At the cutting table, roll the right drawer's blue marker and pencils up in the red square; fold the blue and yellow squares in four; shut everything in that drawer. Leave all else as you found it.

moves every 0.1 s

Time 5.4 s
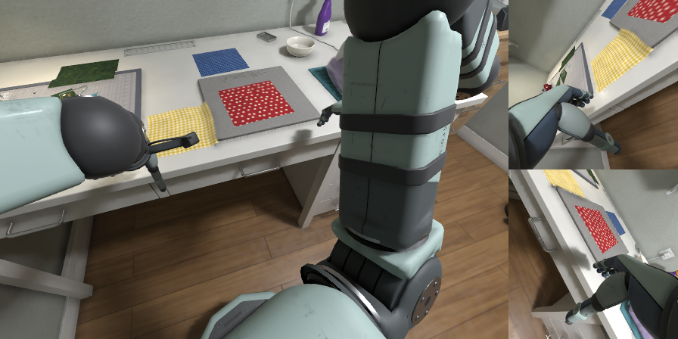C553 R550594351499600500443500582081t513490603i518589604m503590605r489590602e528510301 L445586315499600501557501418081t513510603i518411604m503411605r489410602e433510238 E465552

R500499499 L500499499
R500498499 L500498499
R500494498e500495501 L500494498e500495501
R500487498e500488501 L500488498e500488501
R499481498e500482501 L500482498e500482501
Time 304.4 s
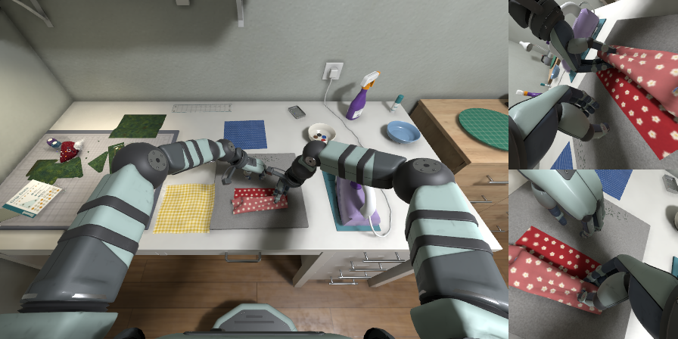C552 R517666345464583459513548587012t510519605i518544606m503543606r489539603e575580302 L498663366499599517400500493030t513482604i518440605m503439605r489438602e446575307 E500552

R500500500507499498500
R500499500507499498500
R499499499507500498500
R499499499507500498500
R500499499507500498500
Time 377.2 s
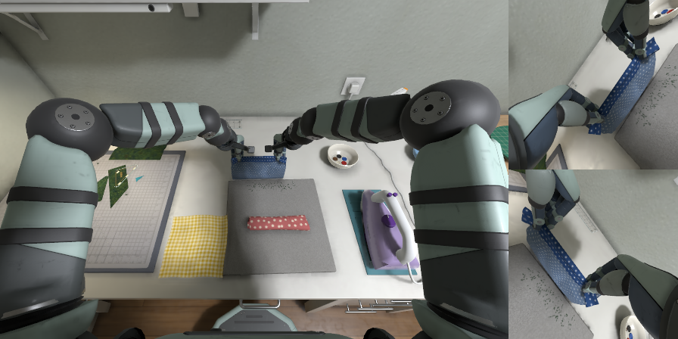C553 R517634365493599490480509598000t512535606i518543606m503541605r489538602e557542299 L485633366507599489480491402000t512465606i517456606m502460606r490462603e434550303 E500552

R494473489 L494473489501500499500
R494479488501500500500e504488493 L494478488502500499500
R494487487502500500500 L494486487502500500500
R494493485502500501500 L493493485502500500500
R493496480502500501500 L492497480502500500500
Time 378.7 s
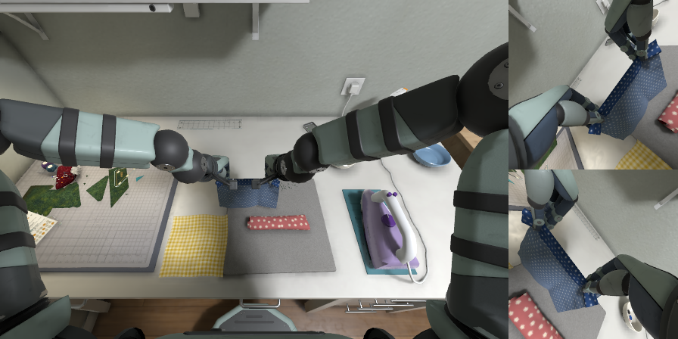C552 R509626336492600498481500598000t512535606i518543606m503541605r489538602e558526290 L477626337509600498480500402000t512465606i517456606m502460606r490462603e416537292 E500552

hold
hold
hold
hold
hold
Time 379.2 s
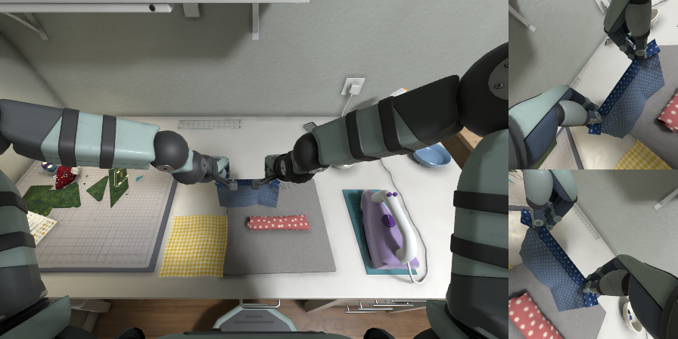C552 R509626336492600498481500598000t512535606i518543606m503541605r489538602e558526289 L477626336509600498480499402000t512465606i517456606m502460606r490462603e416537292 E500552

L501499500
hold
hold
hold
L501499498501500500500
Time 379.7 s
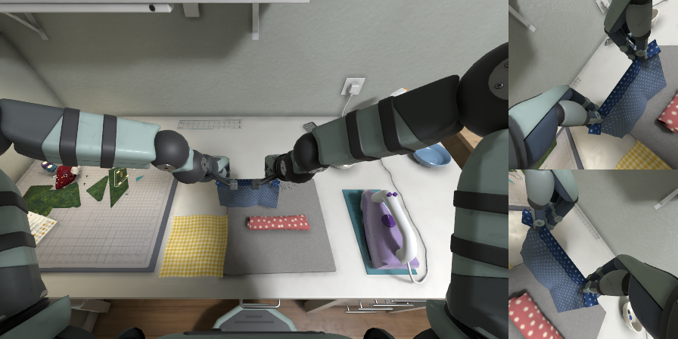C552 R509626336492600498481500598000t512535606i518543606m503541605r489538602e558526289 L477626336509600498480500402000t512465606i517456606m502460606r490462603e416537292 E500552

hold
hold
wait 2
L500500499
hold
hold
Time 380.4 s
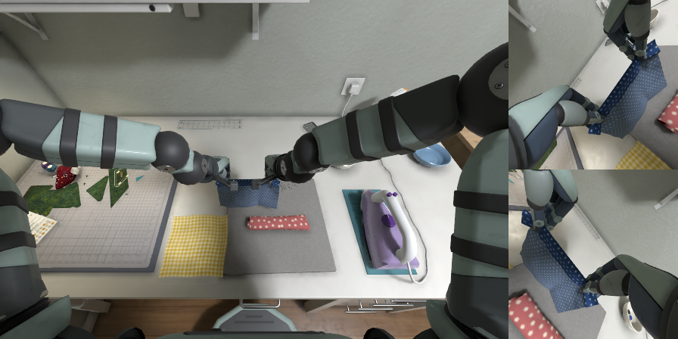C552 R509626336492600498481500598000t512535606i518543606m503541605r489538602e558526289 L477626336509600498480500402000t512465606i517456606m502460606r490462603e417537292 E500552

R501504500 L501503500
R502508501 L502507501
R502509504 L502509503499500500500
R501509507499500500500 L501509506
R501508512498500500500 L501508512498501500500
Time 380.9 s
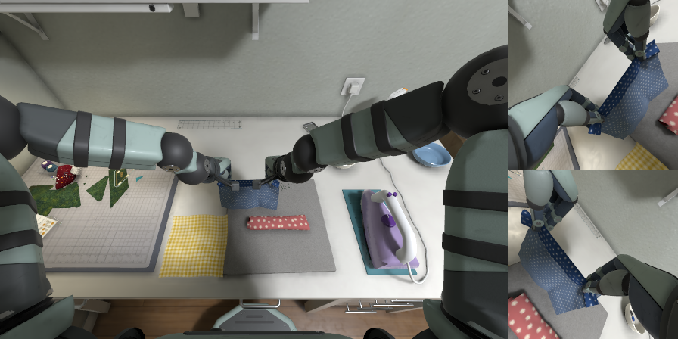C552 R509631339492600497481502598000t512535606i518543606m503541605r489538602e558529292 L477630339509600497480499402000t512465606i517456606m502460606r490462603e418539294 E500552

R501507516497500499500 L501507516497501501500
R500509516497500499500 L501509516497500501500
R500511514498500500500 L500511515498500500500
R501513513498500500500 L500513513498500500500
R501513513 L501513512498500501500
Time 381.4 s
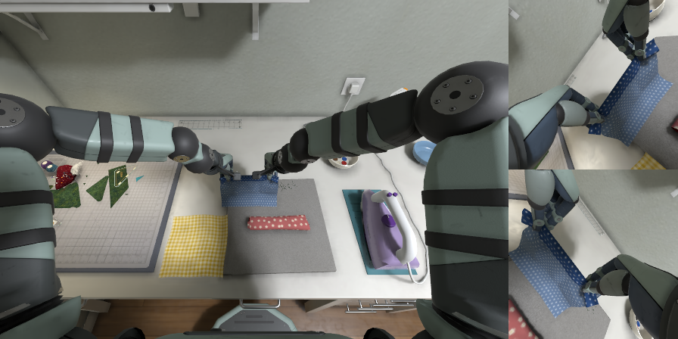C552 R510637347493599492481507598000t512535606i518543606m503541605r489538602e556535296 L477636347508599492480493402000t512465606i517456606m502460606r490462603e421544297 E500552

R500513512498500500500 L501513512498500501500
R500513512498499500500 L501513512e505516508
R501513513498500500500 L500513512499501500500
R501513512498500499500 L500513512498500500500
R500514512 L500513513498500500500
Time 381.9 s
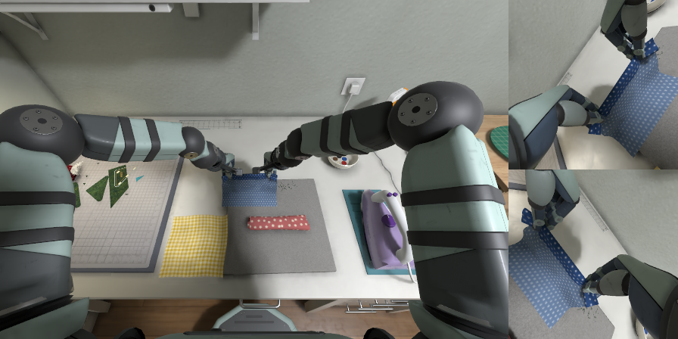C552 R509644354494599488480511597000t512535606i518543606m503541605r489538602e554542300 L478644354507599488480490403000t512465606i517456606m502460606r490462603e424551301 E500552

R500514512499500500500 L501513512498500500500
R501513512498500500500 L501513512498500500500
R501512512498500500500 L500513512498500501500
R500512512 L500512512
R500510511 L500510511
